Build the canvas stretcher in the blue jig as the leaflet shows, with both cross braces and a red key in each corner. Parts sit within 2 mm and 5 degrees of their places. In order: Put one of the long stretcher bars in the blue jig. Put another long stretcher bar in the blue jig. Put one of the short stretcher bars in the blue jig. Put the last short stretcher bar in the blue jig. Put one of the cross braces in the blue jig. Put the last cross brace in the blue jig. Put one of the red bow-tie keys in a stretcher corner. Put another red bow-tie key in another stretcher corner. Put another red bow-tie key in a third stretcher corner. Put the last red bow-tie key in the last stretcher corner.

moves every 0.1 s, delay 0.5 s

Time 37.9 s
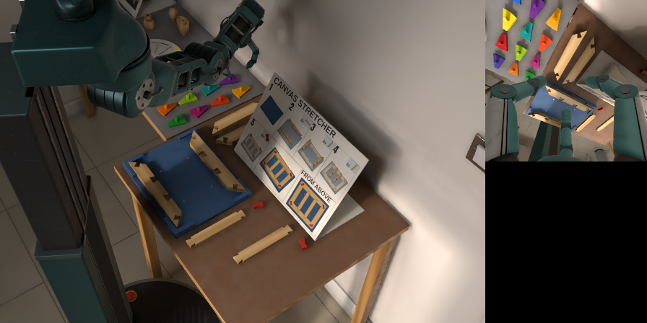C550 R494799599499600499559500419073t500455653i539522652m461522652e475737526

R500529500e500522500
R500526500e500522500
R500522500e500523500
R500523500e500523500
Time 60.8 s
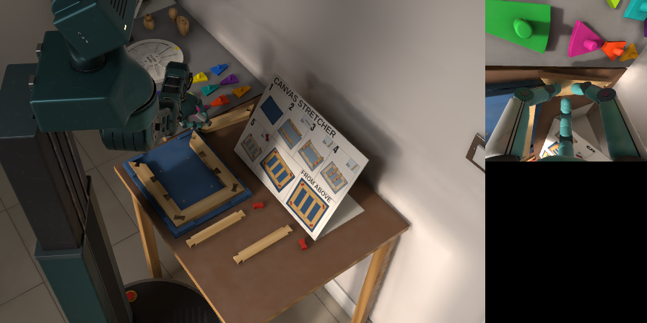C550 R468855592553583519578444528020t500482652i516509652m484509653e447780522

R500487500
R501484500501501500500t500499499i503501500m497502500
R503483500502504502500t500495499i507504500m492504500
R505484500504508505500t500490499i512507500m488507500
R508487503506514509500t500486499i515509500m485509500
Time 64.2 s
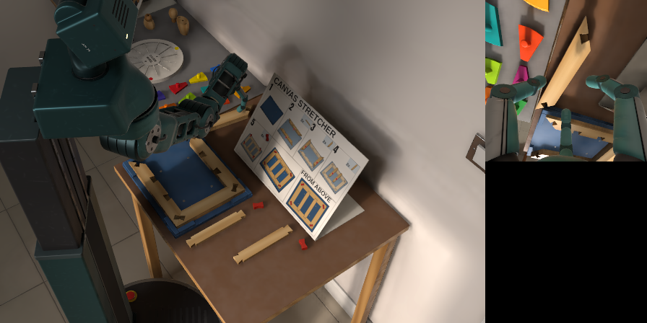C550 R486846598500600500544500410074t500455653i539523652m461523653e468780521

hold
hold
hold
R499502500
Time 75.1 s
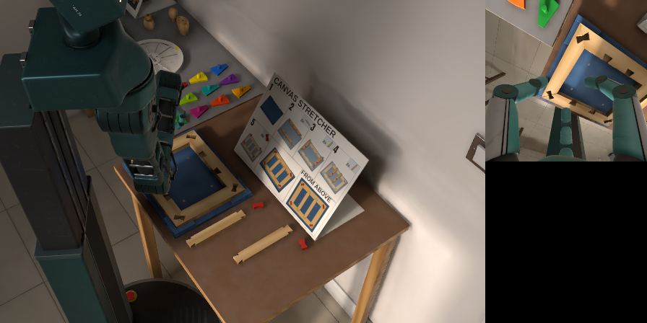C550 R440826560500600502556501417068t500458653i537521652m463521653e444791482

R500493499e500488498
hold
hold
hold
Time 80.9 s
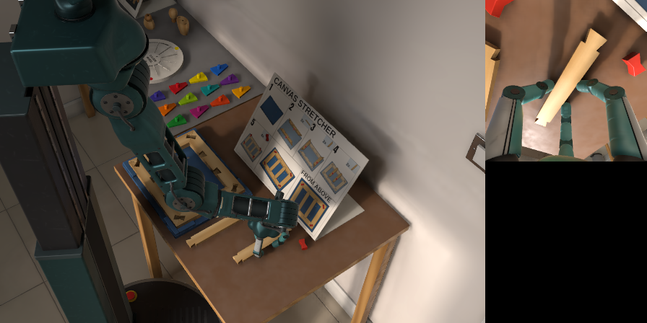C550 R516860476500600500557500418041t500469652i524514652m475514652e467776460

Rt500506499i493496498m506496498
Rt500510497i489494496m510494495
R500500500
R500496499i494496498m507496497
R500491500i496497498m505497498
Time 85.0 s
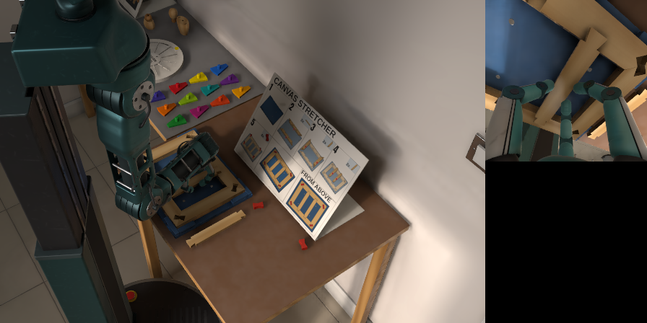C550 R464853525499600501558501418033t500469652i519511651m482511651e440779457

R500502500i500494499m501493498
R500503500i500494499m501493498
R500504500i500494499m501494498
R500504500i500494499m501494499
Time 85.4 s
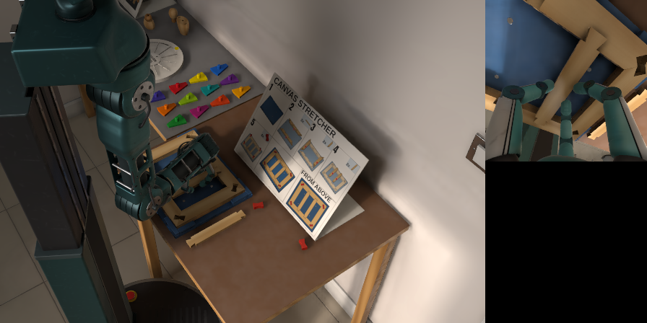C550 R464853525499600501558501418033t500469652i519511651m481511651e440779456

R500503500i500494499m501494499
Ri500494499m501494499
Ri500494499m501494499
Ri500494499m501494499
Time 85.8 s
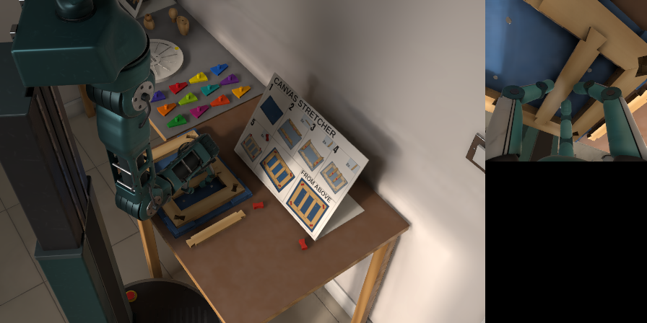C550 R464854525499600501558501418033t500469652i519511651m482511651e440779457

Ri500494499m501494499
R500501500t500505498i500497499m501497499
Rt500499500i499500500m500500499
Ri501501500m499501500
Rt500499500i502501500m498501500
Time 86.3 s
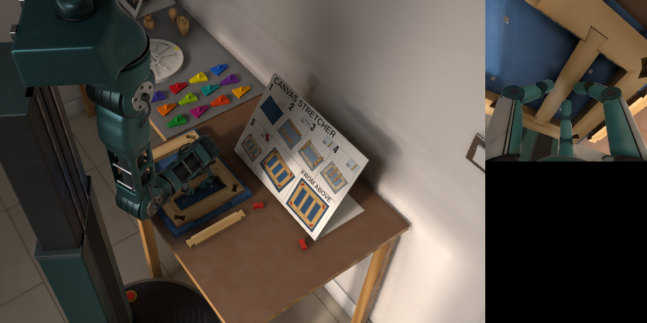C550 R464856525499600501558501418034t500468652i519511650m481511651e440779457

Rt500499500i503502500m498501500
Rt500498500i503502500m497502500
Rt500494500i509505501m489506501
Rt500495500m489507502
Rt500499500i507504501m492505501
Rt500502500i504502501m497502501
R500498500
R500494500
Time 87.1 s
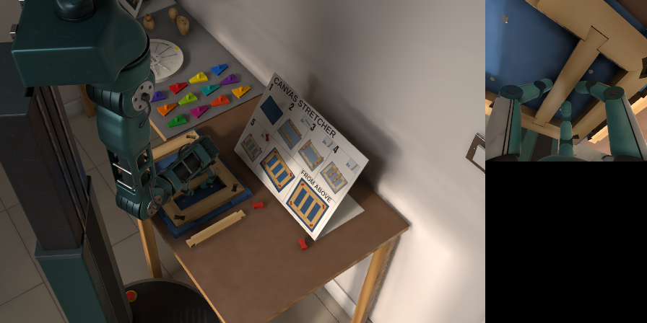C550 R464856525499600501558501418041t500465652i523513651m478513651e440779457

R500489500
R500486500
R502485495t500502500i498499500m502499500
R507487485t500505499i494496499m507496498
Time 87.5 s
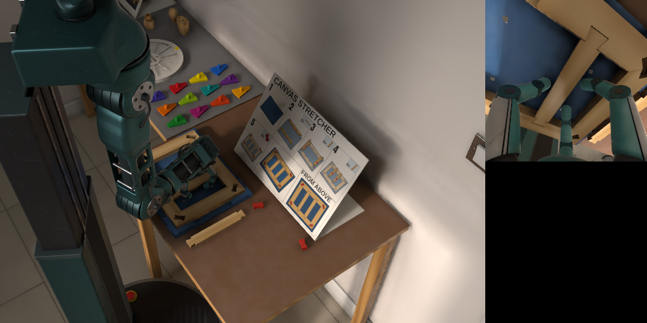C550 R464856525499600501558501418056t500463652i531518652m469518652e440779457

R514491472t500501500i499499500m502499500
R521495460499501500500m499500500
R525498451t500499501
R527500448
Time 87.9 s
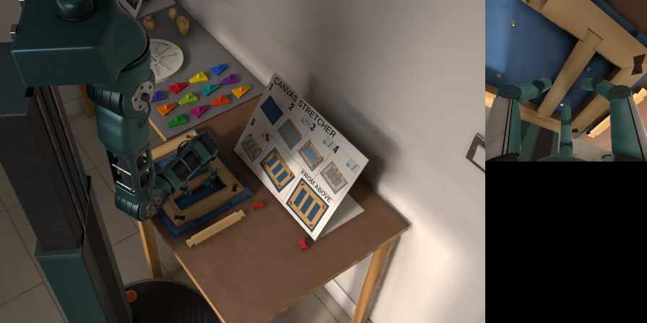C550 R464851525499600501558501418055t500464652i531518652m469518653e439779456

R526502449499500499500
R524504453
R519509463498500499500
R512516478
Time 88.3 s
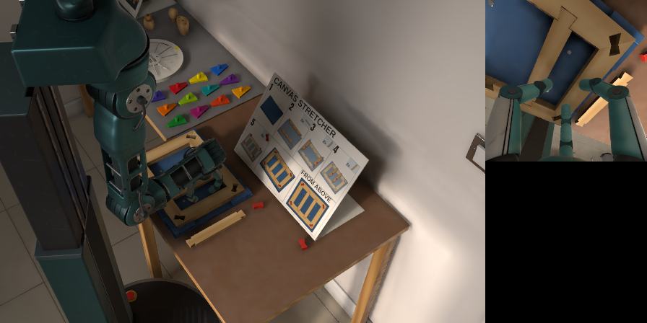C550 R470848512499600501557501418050t500466652i529517652m471517652e435779453

R505517490
hold
hold
hold
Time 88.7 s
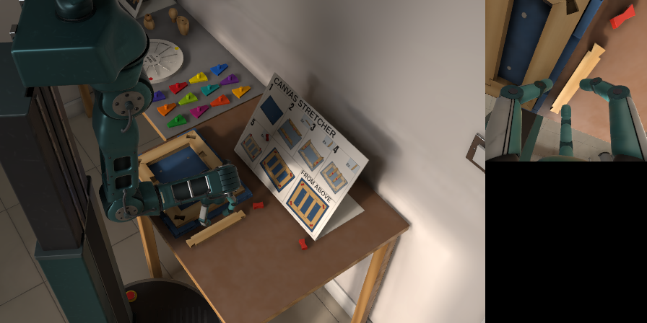C550 R480849492500600501557501418052t500466653i529517652m470517652e430779455

R500500500
R500504500
R501510501
R501514501
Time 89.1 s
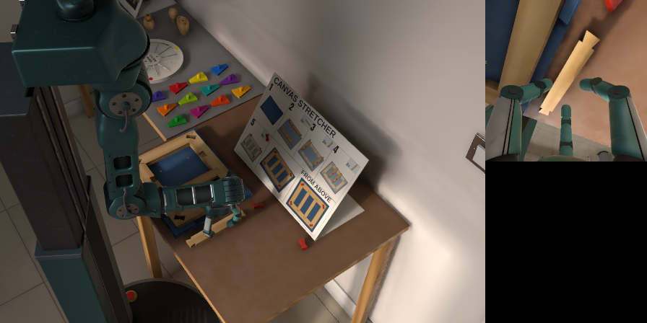C550 R482854488500600500557500418052t500466653i529517652m470517652e431779457

R500515500
R500512500
R500508500
R500504500
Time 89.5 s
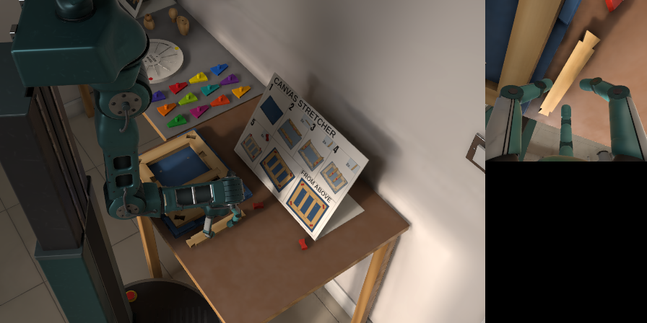C550 R482855489500600499557500418052t500466653i529517652m470517652e431779457

R500503500
hold
hold
Rt500505500i496498500m504498500
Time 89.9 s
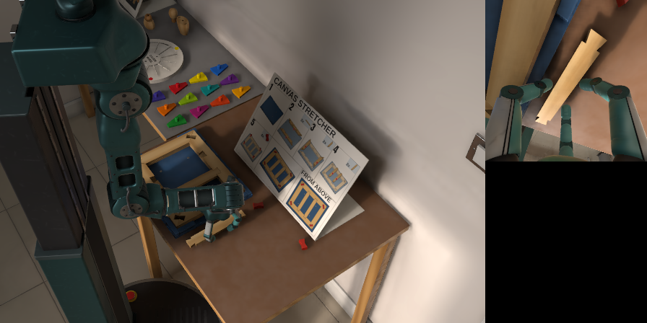C550 R483860489500600499557500418052t500466653i529517652m470517652e433779457

hold
hold
Rt500506499i496498500m504498500
Ri496498500m504498500
Rt500506499
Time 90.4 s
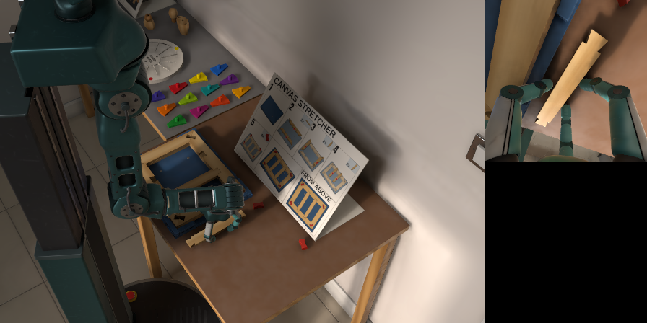C550 R483860489500600500557500418051t500466653i529517652m470517652e434779458

Rt500500499i501500500m504498500
Rm504498500
hold
Ri500500501m501500500
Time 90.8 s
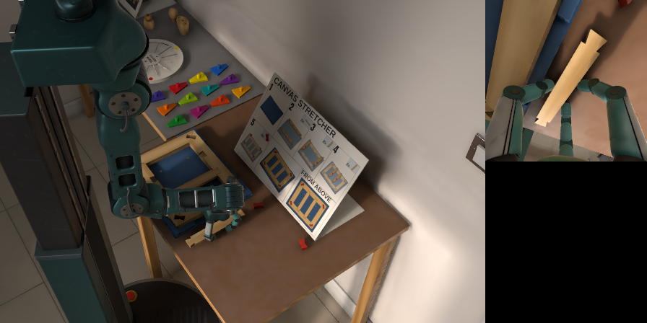C550 R482860489500600500557501418044t500469653i526515652m474515652e434779458

Rt500504500i495497499m504498499
Rt500508498i491495497m508495497
Rt500509497i490494496m510494496
hold
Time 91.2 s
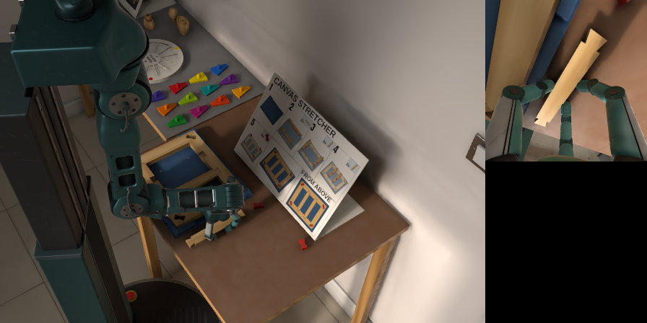C550 R483860489500600500557500418041t500469652i525514652m477514652e434779458

R500500499i495497498m506496497
R500496500m505496498
R500491500i497497499m504496498
R500486500i497496498m504496498
R499481501i497496498m504496498
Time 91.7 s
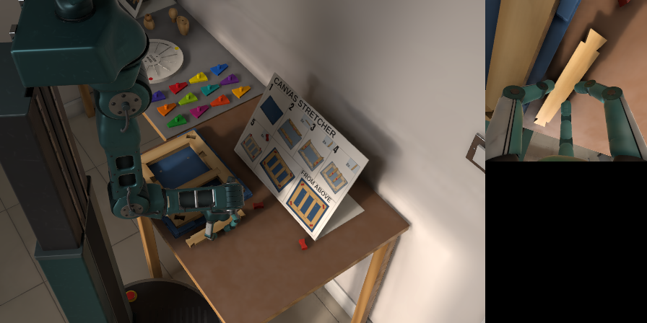C550 R483860489500600500557500418034t500470652i520512651m480511651e434779458

R497476504i497496498m504496498
R491477515i497496499m504495498
R483484531i498495499m503495498
R475491544i498495499m503495498
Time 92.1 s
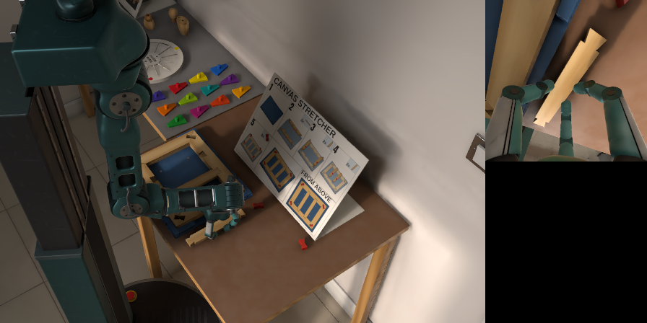C550 R483859489500600500557500418034t500469652i520511651m481511651e433779457

R472497549t500510497i498495498m503494498
R471499550501501500500i498494498m503494498
R472500550i498494498m503494498
R472500550i498494499m502494498
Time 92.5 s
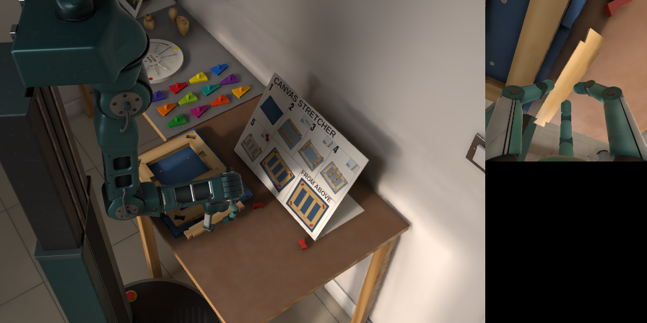C550 R481850491500600499557499418034t500469652i520511650m481511651e430779456

R472501550i499494499m502494498
R472501549i499494499m502494498
R474502547i499494498m502494498
R478505540i499494499m502494499
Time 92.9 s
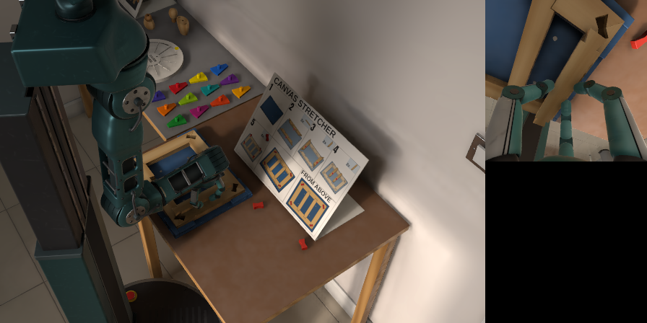C550 R471848510501600499557498418034t500469652i520511651m481511651e433779452

R485510528i499494499m501494499
R492510515i499494499m501493499
R497506505i499494499m501493498
Ri500494499m501493498
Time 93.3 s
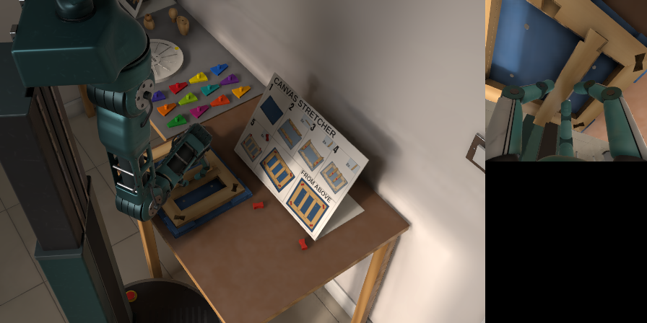C550 R459848530501600499556498417034t500469652i520511651m481511651e440779457

Ri500494499m501493498
R501500500i499494499m501493499
R501501500501499500500i499494499m501493499
R501502501502498500500i499494499m501493499
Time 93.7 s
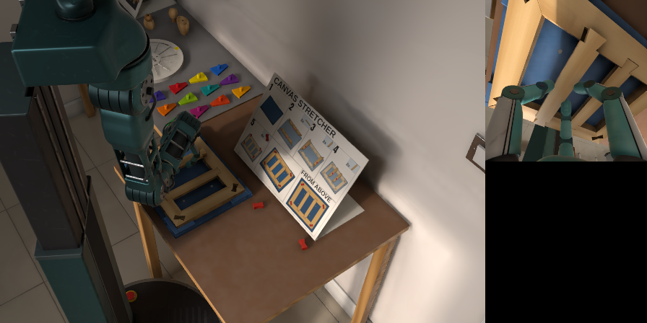C550 R452851542501600499556499417034t500469652i520512651m481511651e444779466

R500502500i499494498m501493498
R500502500i499494498m501493498
R500503500i500494498m501493498
Ri500494499m501493499
